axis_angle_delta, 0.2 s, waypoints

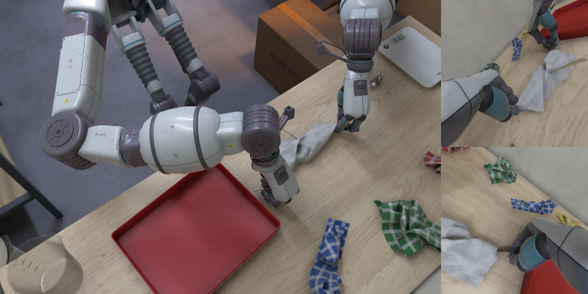R 809 -129 876, -31 -1 -95, 95 4 -31, 0, tips 21 49 152, 30 65 155, 5 63 154. L 781 158 887, 0 0 -100, -87 49 0, 0, tips 22 -54 152, 31 -68 156, 7 -54 151. Base. Camera 1069 -467 1790, -41 29 -87, 58 82 0

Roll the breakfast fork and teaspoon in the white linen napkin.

right position: 0.0 0.0 0.0; rotation: 0.54 -0.78 0.31 0.2; thumb: 0.8 2.9 -1.3; index: -0.2 -2.5 -1.2; middle: 0.1 -0.7 -0.3
left position: 0.0 0.0 0.0; thumb: 0.3 -3.0 -1.4; index: -0.3 3.0 -1.3; middle: 0.0 0.4 -0.3
base: 0.1 0.0 0.0
